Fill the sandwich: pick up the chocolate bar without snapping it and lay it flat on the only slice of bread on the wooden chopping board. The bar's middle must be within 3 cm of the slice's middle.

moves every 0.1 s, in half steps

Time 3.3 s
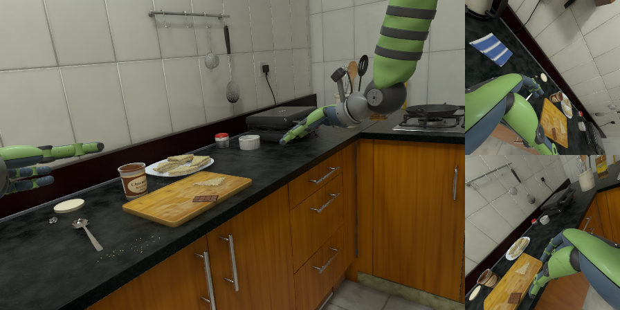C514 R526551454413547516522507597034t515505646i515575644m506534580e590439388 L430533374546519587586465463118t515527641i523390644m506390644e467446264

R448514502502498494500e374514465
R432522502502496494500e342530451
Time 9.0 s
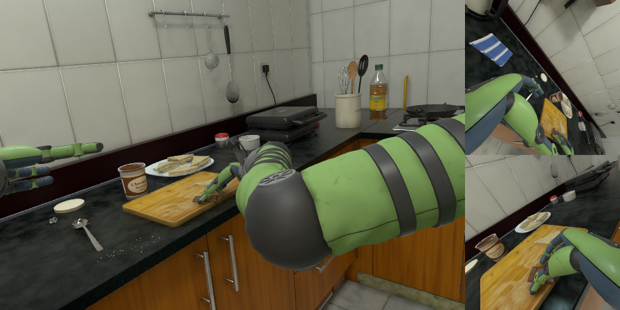C514 R471584457419558511514500599026t516510646i515569644m506534578e510545331 L430533373546519587586465462118t515527641i523390644m506390644e468446264

Ri500496500
Rt499504500i500496500
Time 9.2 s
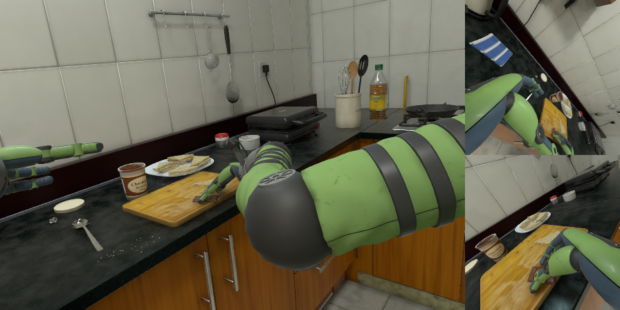C514 R471584457419558511514500599023t516512646i515566644m506534579e510545331 L430533373546519587586465462118t515527641i523390644m506390644e468446264

Rt498504500i500496500
Rt499505500i500496500
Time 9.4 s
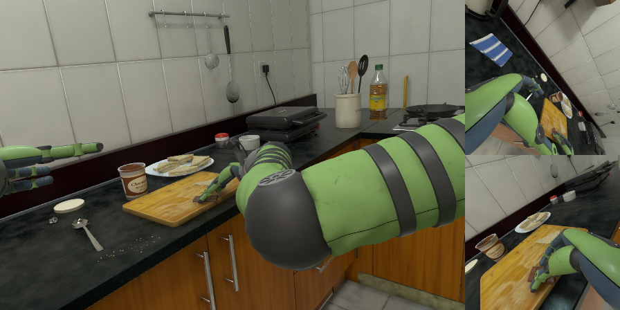C514 R471584457419558511514500599020t516514647i515563644m506534579e510545331 L430533373546519587586465462118t515527641i523390644m506390644e468446264

Ri500496500
Rt499505500i500496500
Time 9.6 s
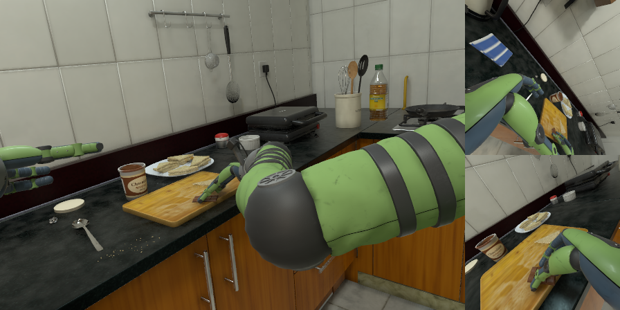C514 R471584457419558511514500599017t516516647i515561644m506534580e510545331 L430533373546519587586465462118t515527641i523390644m506390644e468446264

Rt499505500i500495500
Rt498501500i500502500
Rt498494500i500512500
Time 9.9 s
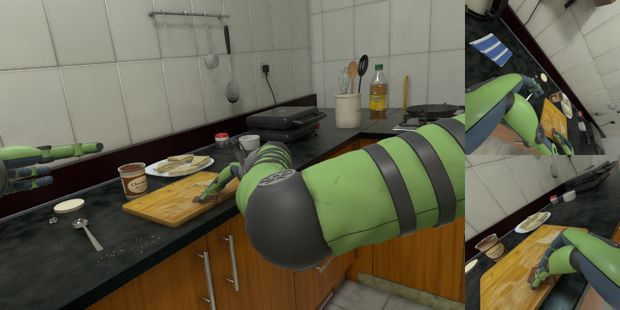C514 R471584457419558511514500599015t517517647i515560644m506534580e510545331 L430533373546519587586465462118t515527641i523390644m506390644e468446264

Rt498487499i500519499
Rt498489499i500513500
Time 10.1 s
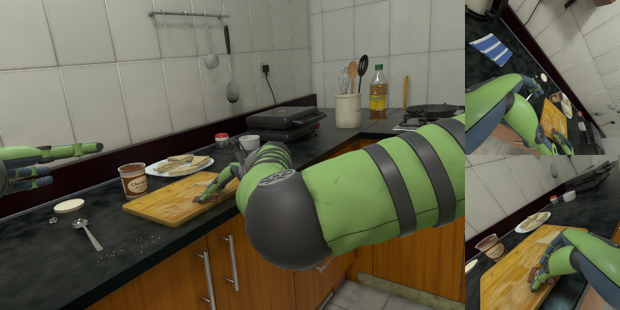C514 R471584457419558511514500599026t516511647i515571644m506534580e510545331 L430533373546519587586465462118t515527641i523390644m506390644e468446264

Rt499495499i500504500
hold
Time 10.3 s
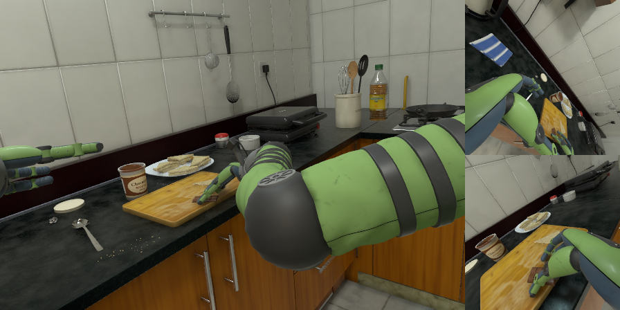C514 R471584457419558511514500599033t516506646i515576644m506533581e510545331 L430533373546519587586465462118t515527641i523390644m506390644e468446264

Ri500499500
Rt499505500i500495500
hold
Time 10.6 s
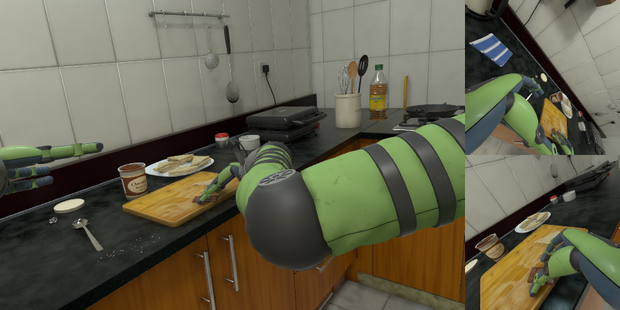C514 R471584457419558511514500599031t516508646i515575644m506533581e510545331 L430533373546519587586465462118t515527641i523390644m506390644e468446264

Rt499505500i500495500
Rt499505500i500495500
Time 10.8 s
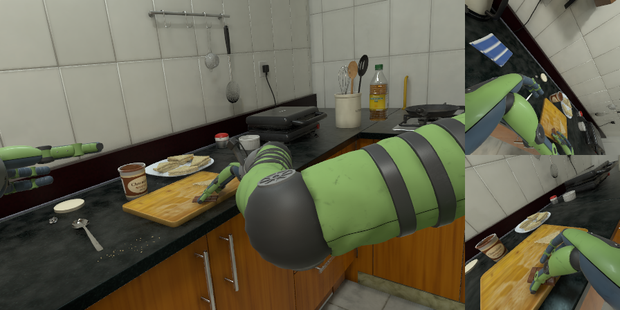C514 R471584457419558511514500599025t516512646i515571644m506534581e510545331 L430533373546519587586465462118t515527641i523390644m506390644e468446264

Rt499505500i500495500
Rt499505500i500495500
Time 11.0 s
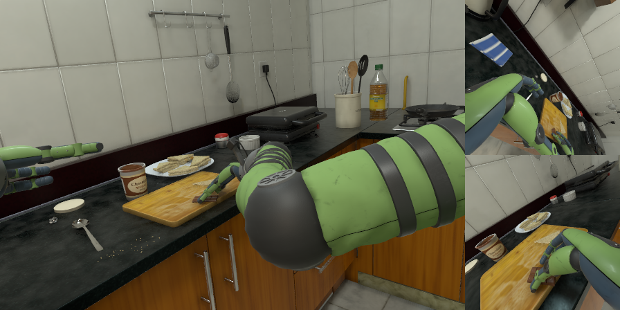C514 R471584457419558511514500599021t516514646i515567644m506534581e510545331 L430533373546519587586465462118t515527641i523390644m506390644e468446264

Rt499505500i500495500
Rt499505500i500495500
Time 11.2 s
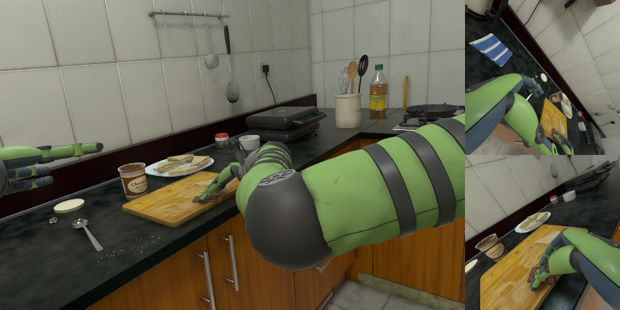C514 R471584457419558511514500599018t516516647i515564644m506534581e510545331 L430533373546519587586465462118t515527641i523390644m506390644e468446264

Rt499505500i500495500
Rt499505500i500495500
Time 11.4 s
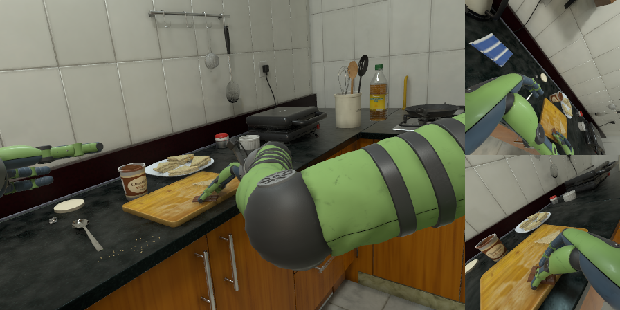C514 R471584457419558511514500599014t516519647i515562644m506534581e510545331 L430533373546519587586465462118t515527641i523390644m506390644e468446264

Rt498502500i500498499
Rm500499498
Rt498503500i500497499m501499497
R502500498t499504500m501499496
Ri500498500
hold
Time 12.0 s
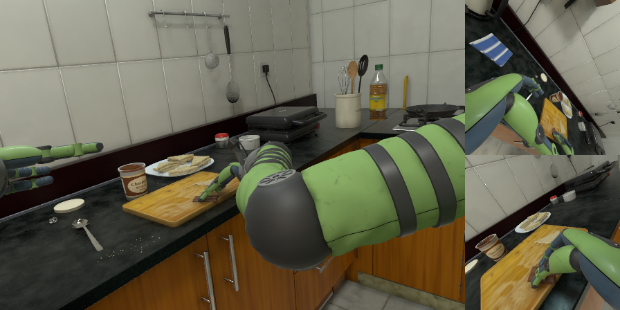C514 R471584457419558511514500599012t517520647i515561644m506535578e510545331 L430533373546519587586465462118t515527641i523390644m506390644e468446264

Rm500500497
Rt498502500
R504500498500502500500
R508500497500506500500e497486492
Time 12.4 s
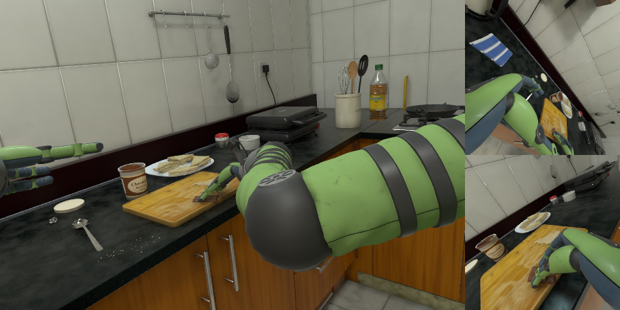C514 R471584457419558512514500599012t517520647i515561644m506535578e510545331 L430533373546519587586465462118t515527641i523390644m506390644e468446264

R511500493500514502500e492466479
R515500487500520502500e488446473
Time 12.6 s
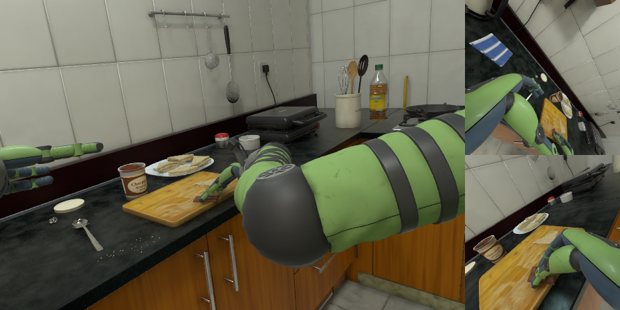C514 R472584457419557515518500598012t517520647i515561644m506535577e510543330 L430533373546519587586465462118t515527641i523390644m506390644e467446264

R517500483500524500500e489440467
R518500481500524498500e491436469
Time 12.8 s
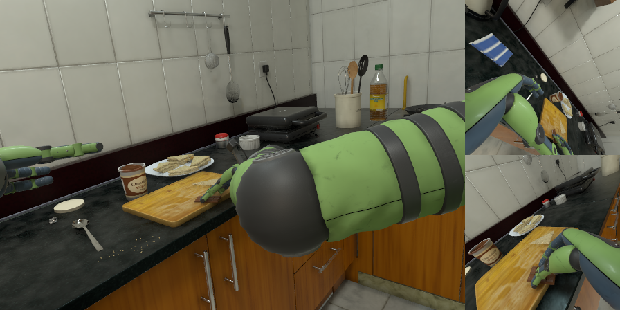C514 R473584456420557521525500597012t517520647i515561644m506535577e509537327 L430533373546519587586465462118t515527641i523390644m506390644e467446264

R515500483500522498500e493442469
R513500487500518500500e496460478
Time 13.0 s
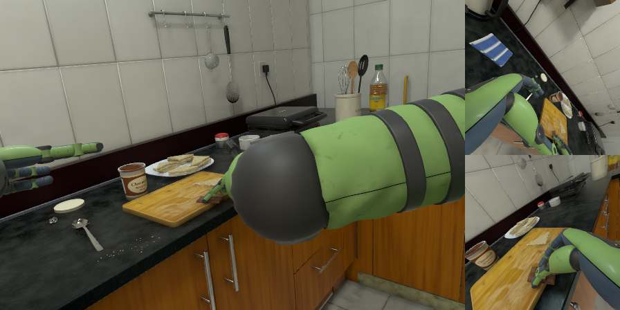C514 R474584455422557526532500595012t517520647i515561644m506535577e508532324 L430533373546519587586465462118t515527641i523390644m506390644e467446264

R509500491500512500500e499482484
Re501494494
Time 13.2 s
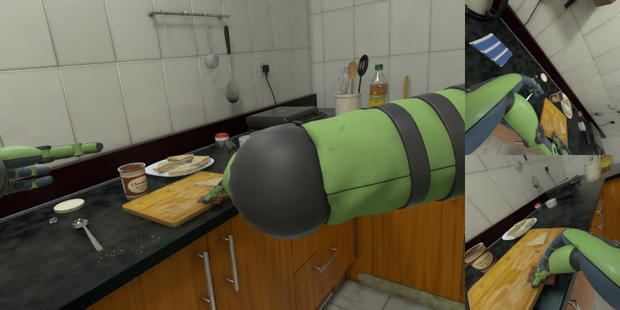C514 R475584454423557529535500594012t517520647i515561644m506535577e508530322 L430533373546519587586465462118t515527641i523390644m506390644e468446264

hold
hold
hold
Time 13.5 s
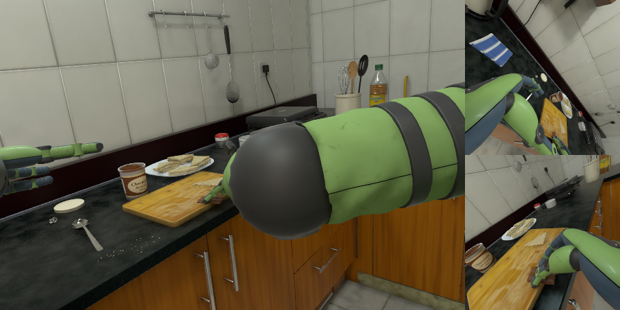C514 R475584454423557529535500594012t517520647i515561644m506535577e508530322 L430533373546519587586465462118t515527641i523390644m506390644e467446264

R502496500
R502494500498502500500t499501500i500499500m500500499
